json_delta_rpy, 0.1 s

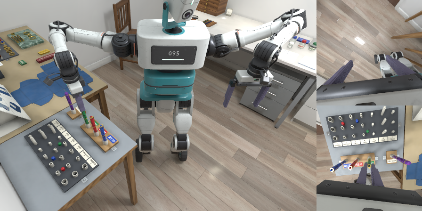R 265 -433 163, 0 0 -100, -86 -50 0, 15. L 327 295 242, 0 0 -100, 0 -100 0, 128. Base. Camera 919 -120 831, -70 6 -71, 4 100 4

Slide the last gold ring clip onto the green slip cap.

{"right": {"position": {"x": 0.0, "y": 0.1, "z": -0.3}, "grip": 0.23}}
